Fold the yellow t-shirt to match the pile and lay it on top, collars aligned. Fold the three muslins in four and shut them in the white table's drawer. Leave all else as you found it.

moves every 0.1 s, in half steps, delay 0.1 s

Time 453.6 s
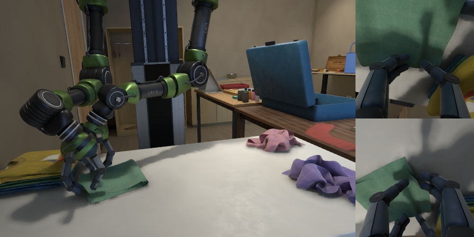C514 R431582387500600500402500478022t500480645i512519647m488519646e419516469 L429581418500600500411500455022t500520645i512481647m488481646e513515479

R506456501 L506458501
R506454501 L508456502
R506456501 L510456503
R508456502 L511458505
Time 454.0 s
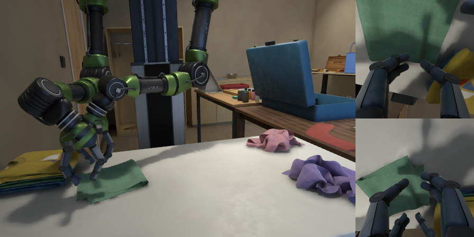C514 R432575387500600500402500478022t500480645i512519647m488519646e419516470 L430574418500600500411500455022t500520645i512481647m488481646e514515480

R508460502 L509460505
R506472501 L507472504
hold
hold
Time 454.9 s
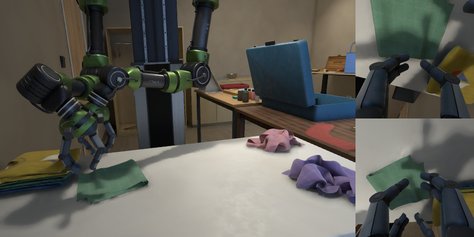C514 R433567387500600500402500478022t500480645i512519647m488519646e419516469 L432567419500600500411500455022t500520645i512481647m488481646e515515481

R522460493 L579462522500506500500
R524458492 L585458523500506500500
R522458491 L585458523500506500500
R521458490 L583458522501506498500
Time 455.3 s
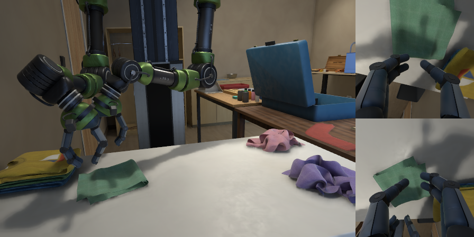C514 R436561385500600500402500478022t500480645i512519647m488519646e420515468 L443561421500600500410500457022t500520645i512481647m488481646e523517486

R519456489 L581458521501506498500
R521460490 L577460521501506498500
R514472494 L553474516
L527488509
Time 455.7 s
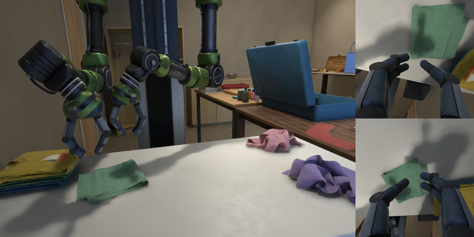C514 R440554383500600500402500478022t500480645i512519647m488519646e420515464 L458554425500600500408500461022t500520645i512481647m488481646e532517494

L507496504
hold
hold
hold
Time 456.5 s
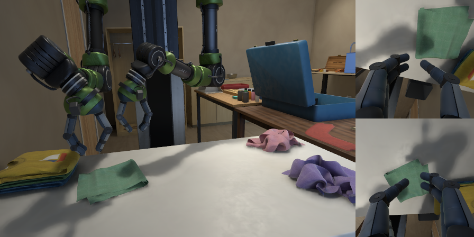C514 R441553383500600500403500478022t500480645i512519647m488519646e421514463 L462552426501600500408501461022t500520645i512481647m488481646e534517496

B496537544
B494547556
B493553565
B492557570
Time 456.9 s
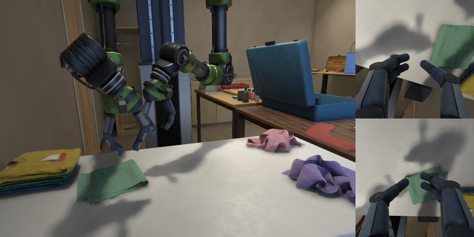C514 R471553382500600500406500466022t500480645i512519647m488519646e442514460 L486553428501600500413501450022t500520645i512481647m488481646e549517506

B492557571
B492554567
B493548560
B495539549
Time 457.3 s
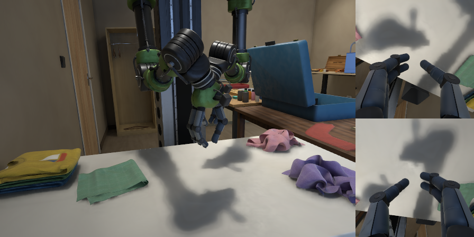C514 R523553390500600500415500447022t500480645i512519647m488519646e476514460 L528552438500600500426500433022t500520645i512481647m488481646e572517527

B497528536
B498516521
hold
hold
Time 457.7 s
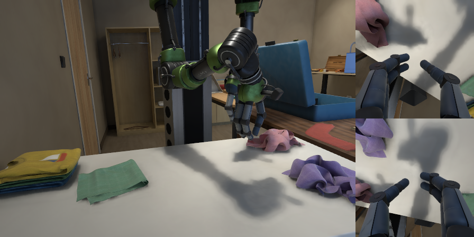C514 R549552399499600499422499438022t500480645i512519647m488519646e495514463 L549552447500600500434500425022t500520645i512481647m488481646e582517541

hold
hold
hold
hold
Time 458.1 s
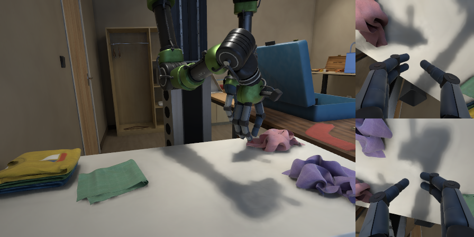C514 R547553398500600500422500438022t500480645i512519647m488519646e495514463 L547552446501600500434501425022t500520645i512481647m488481646e582517541

hold
hold
hold
R524510510500506500500t500497500i500503500m500503500 L523496503500504500500t500504500i500497500m500497500
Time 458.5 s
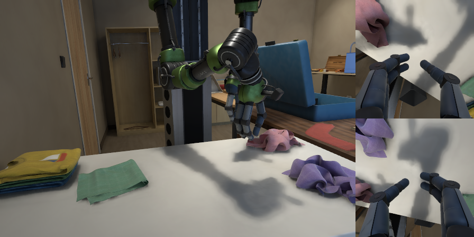C514 R548552399500600500422500438022t500480645i512519647m488519646e495514463 L548552447500600500434500425022t500520645i512481647m488481646e582517541

R553520523500512500500 L552490504500510500500i500496500m500496500
R576528532500518500500 L576488505500514500500
R583532536500520500500 L586486503500516500500
R581536535501522498500 L591486502500518500500
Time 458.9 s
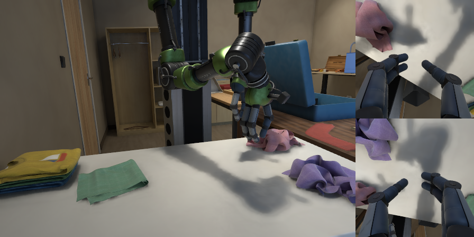C514 R555556401500600500418500443027t500477645i512522647m488521647e496514464 L555551447500600500430500428029t500523645i512478647m488478647e582517542

R576540532499524497500 L595486499498518499500
R569542528499522497500 L599486495495518497500
R561544526498520499500 L600488493493518496500
R553544523498516499500 L601488491489518495500
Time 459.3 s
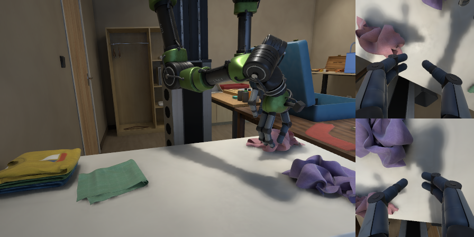C514 R570563407500600500411500455028t500477645i512522647m488522647e499514465 L573549447500600499423499436030t500524645i512477647m488477647e581517542

R547544522498514499500 L600490488487518495500
R540542518501512498500 L595490486485516495500
R533540515501510498500 L590492483485516495500
R524538510499510497500 L581494483488514494500
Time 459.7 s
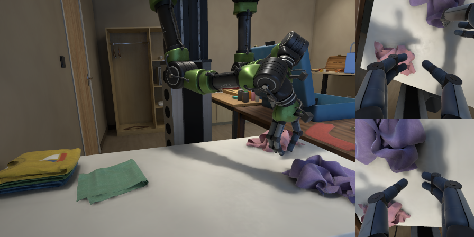C514 R579571411499600500407500463028t500477645i512522647m488522647e502514466 L591547444502600491416496446030t500524645i512477647m488477647e581517538

R516532508498508499500 L571494484489512495500
R508520506 L546496490493508496500
hold
R499502502 L504498500
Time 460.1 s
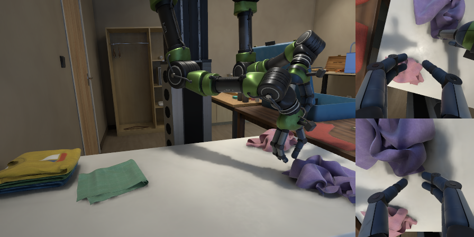C514 R582577412500600500405500468028t500477645i512522647m488522647e503514466 L604546441503599484412495453030t500524645i512477647m488477647e582517534

hold
hold
hold
R499498502
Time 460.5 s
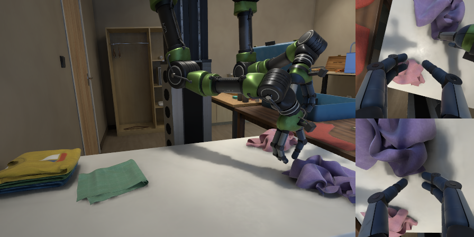C514 R583578412500600500405500468028t500477645i512522647m488522647e503514466 L605546441503599483412495453030t500524645i512477647m488477647e583517533

L497500501
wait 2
R502508501500494500500t500502499i500497499m500498499
R504518502501488498500t500506498i500495498m500496499
R504522500501484498500t500502500i500498500m500499500
R505522498500482500500t500503500i500497500m500498500
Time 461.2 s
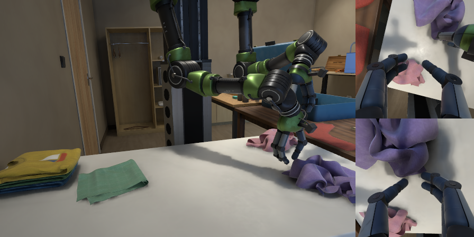C514 R583579412500600500406500465024t500479645i512520646m488520646e504513465 L604546441503599483412495453030t500524645i512477647m488477647e583517533

R508518493500484500500t500498501i500502501m500501501
R508516488500488500500
R506512483500490500500
R507508481i500501500
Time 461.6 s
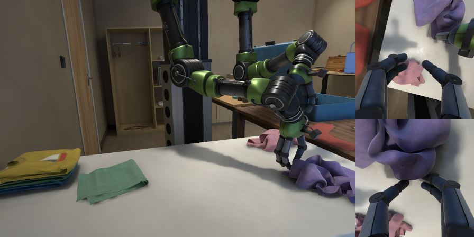C514 R584583411500600500410500456023t500479645i512520646m488520647e507512462 L604546441503599483412495453030t500524645i512477647m488477647e583517533

R505504487500496500500
hold
hold
hold
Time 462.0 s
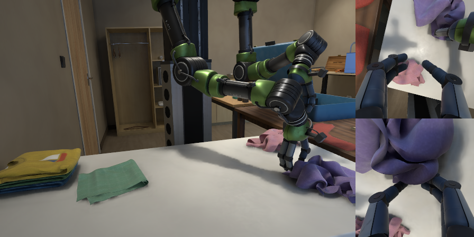C514 R586584408500600500412500453025t500479645i512521647m488520647e509510459 L605546441503599483412495453030t500524645i512477647m488477647e583517533

hold
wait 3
R499502502
R499506502
hold
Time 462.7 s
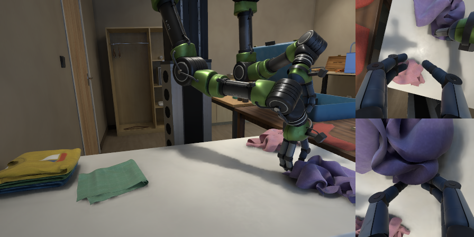C514 R586584408500600500412500453025t500479645i512521647m488520647e509510459 L604546441503599483412495453030t500524645i512477647m488477647e583517533

hold
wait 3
R497502501
R499504502
R499506502
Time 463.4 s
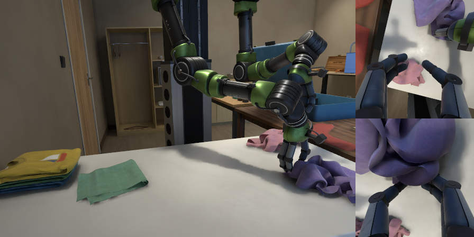C514 R586585408500600500412500453025t500479645i512521647m488520647e509510459 L604546441503599483412495453030t500524645i512477647m488477647e583517533

R499506502
R499506502
R497506501
hold
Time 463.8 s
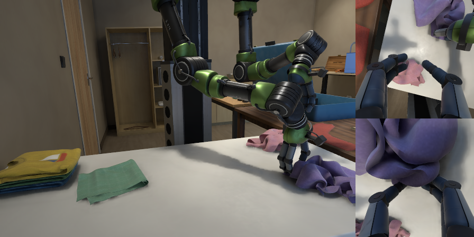C514 R586586409500600500412500453024t500479645i512520646m488520647e510510459 L604546441503599483412495453030t500524645i512477647m488477647e583517533

hold
hold
R499506502t500504500i500496500m500496500
R501504503
Rt500504500m500496500
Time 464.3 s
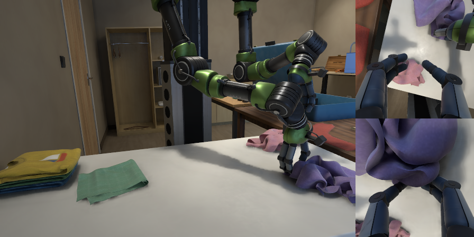C514 R586586408500600500412500453021t500480645i512519646m488518646e510510459 L604546441503599483412495453030t500524645i512477647m488477647e583517533

R500504504t500504500i500496500m500496500
R502504505t500504501m500496501
Rt500504501i500497501
Rt500505500i500496500m500496500
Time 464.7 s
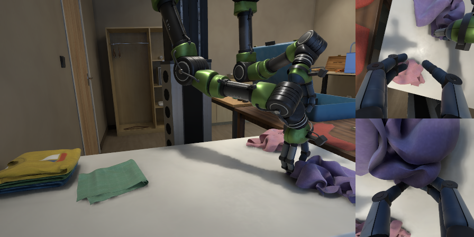C514 R586586409500600500412500453012t500485646i512515646m488514646e510510459 L604546441503599483412495453030t500524645i512477647m488477647e583517533

R498506504t500506500i500496500m500495500
Rt500506500i500495500m500495500
Rt500505500m500495500
Rt500505500i500496500m500495500
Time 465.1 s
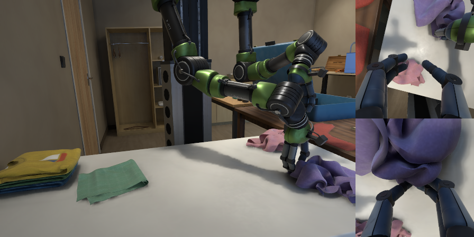C514 R587586409500600500412501453002t500491646i512511646m488509647e510510459 L604546441503599483412495453030t500524645i512477647m488477647e583517533

R496504503t500506500i500495500m500495500
Rt500501500i500494500m500494500
Ri500494499m500494499
Ri500494500m500498499
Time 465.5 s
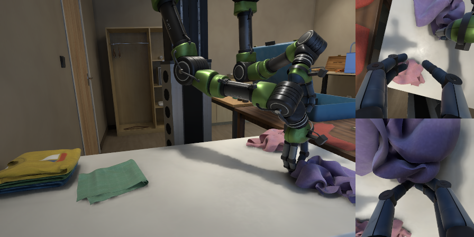C514 R587586409500600500412500453000t500492646i512506647m488505647e510510459 L604546441503599483412495453030t500524645i512477647m488477647e583517533

Rt500503499i500499500m500498499
R498506504t500512494i500493496m500491496
Rt500520489i500487492m500485492
Rt500526485i500482490m500480490
Rm500481490
Rt500523486
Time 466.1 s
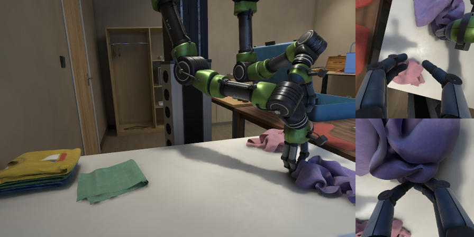C514 R587586409500600500412500453000t500494645i512504646m488503646e510510459 L605546441503599483412495453030t500524645i512477647m488477647e583517533

hold
hold
R499496502
R495484506
R488470510
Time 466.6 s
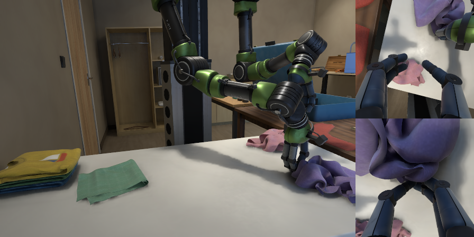C514 R587586409500600501412500453000t500495644i512504646m488502646e510510459 L604546441503599483412495453030t500524645i512477647m488477647e583517533

R484462514
R480462517t500522487
R476464521500504500500
R469470525
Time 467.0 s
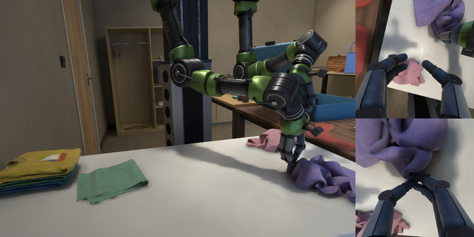C514 R584580411500600500412500453000t500495644i512504646m488502646e507512462 L604546441503599483412495453030t500524645i512477647m488477647e583517533

R464474527500506500500
R463480528499506502500
R473486522
hold
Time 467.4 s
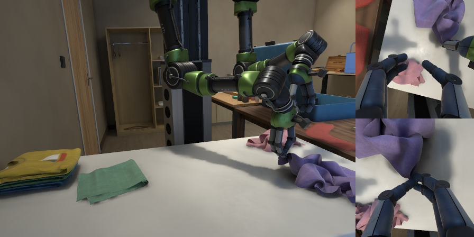C514 R578575416500600500410500456000t500495644i512504646m488502646e501514468 L604546441503599483412495453030t500524645i512477647m488477647e583517533

R495498504500500500500
hold
hold
hold
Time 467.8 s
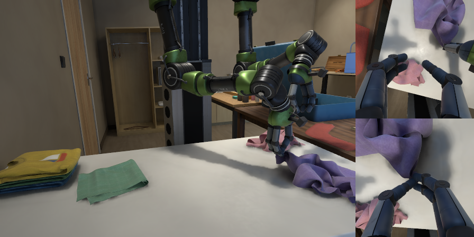C514 R577575417500600500410500457000t500495644i512504646m488502646e499515469 L605546441503599483412495453030t500524645i512477647m488477647e583517533

hold
hold
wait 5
R486494513500502500500 L497496496499502497500
R472488524500506500500 L497496492
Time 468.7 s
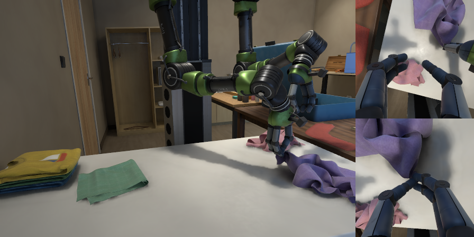C514 R577575417500600500410500457000t500495644i512504646m488502646e499515469 L604546441503599483412495453030t500524645i512477647m488477647e583517533

R459484535500508500500 L496496487496504498500
R453482539500508500500 L497496485496506498500
R451482543500508500500 L496494482496506498500
R449482543500510500500 L495494479497506496500
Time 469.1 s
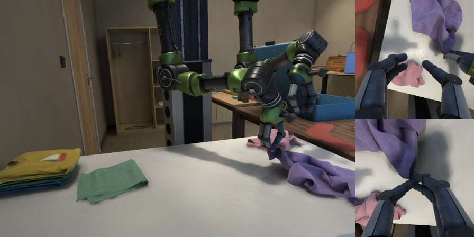C514 R571573422500600500408500460000t500495644i512504646m488502646e493516475 L604546439504598482411496455030t500524645i512477647m488477647e583517532

R446484544500512500500 L493494478497506496500
R442484547500512500500 L491496478497508496500
R440484548500510500500 L489496477496510498500
R438484547500508500500 L489494474496510498500
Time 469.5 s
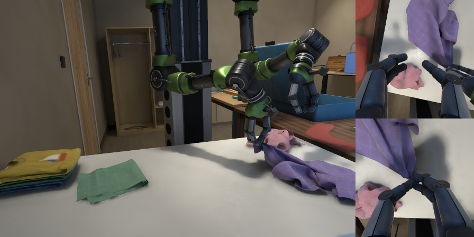C514 R562570429500600500406500466000t500495644i512504646m488502646e484517484 L603545435506598480409497459030t500524645i512477647m488477647e584517529

R438486547500508500500 L487494473495512497500
R438488547500506500500 L487494473496512495500
R441490546500506500500 L485496472496512495500
R442490542500506500500 L484496474496512495500
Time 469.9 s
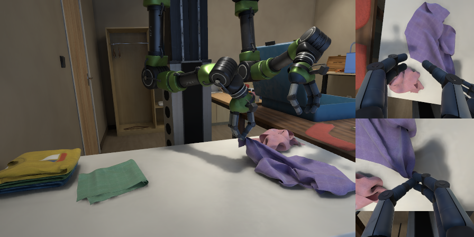C514 R551567438500600500404500471000t500495644i512504646m488502646e473516495 L601544429506597477406498466030t500524645i512477647m488477647e585517525

R444490539500506500500 L481496475496512495500
R447492538500506500500 L481496475496512495500
R451494535500506500500 L483496476495510497500
R457494532 L486498479496510498500
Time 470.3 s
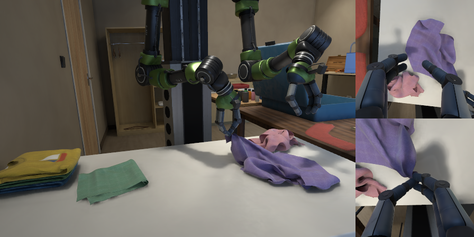C514 R541566445501600500403501475000t500495644i512504646m488502646e465513505 L598544424507597475404500473030t500524645i512477647m488477647e586516522

R471496521 L491498487
hold
L498498499
hold
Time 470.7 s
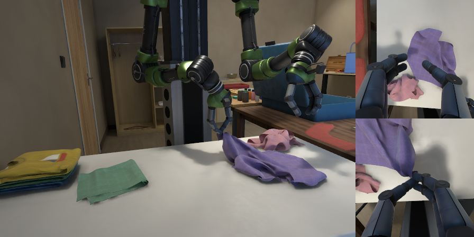C514 R535565449501600500403501476000t500495644i512504646m488502646e461510510 L596544421507596473403500477030t500524645i512477647m488477647e586516519

hold
hold
hold
hold
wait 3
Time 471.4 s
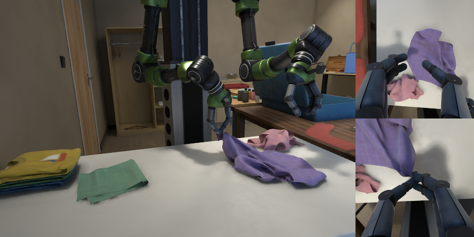C514 R535565449501600500403501476000t500496644i512504646m488502646e461510510 L596544421506596473403500477030t500524645i512477647m488477647e586516519

R499498502500502500500
hold
hold
hold
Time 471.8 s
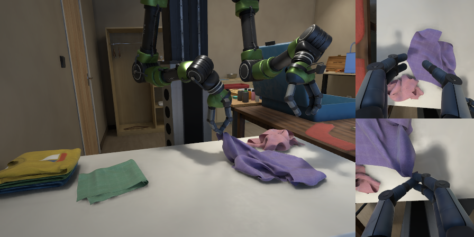C514 R535565449501600500403501477000t500496644i512504646m488502646e461510510 L596544421506596473403500477030t500524645i512477647m488477647e586516519

R499500502
hold
hold
hold
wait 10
